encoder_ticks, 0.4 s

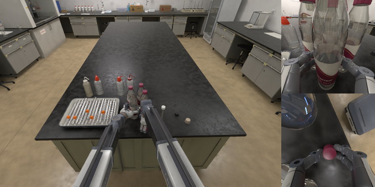R joints -11 78 213 0 -78 -144, 660 -50 18, 0 0 -100, -90 43 0, 24, tips 0 -19 144, 12 22 145, -12 22 146. L joints -4 70 139 93 -20 -10, 784 35 121, 86 -40 -31, -43 -90 0, 53, tips 0 35 145, 12 -34 146, -12 -35 146. Torso joints 661. Camera 47 -2 862, 77 -2 -64, -2 -100 0
1922,2940,213,2048,1159,414,24,0,-19,144,12,22,145,-12,22,146,2003,2842,139,3101,1818,1938,53,0,35,145,12,-34,146,-12,-35,146,661

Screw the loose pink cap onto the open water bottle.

1920,3019,168,2045,1171,403,9,0,0,136,12,6,140,-12,6,140,2004,2842,139,3100,1819,1937,38,0,12,139,12,-16,142,-12,-17,143,661
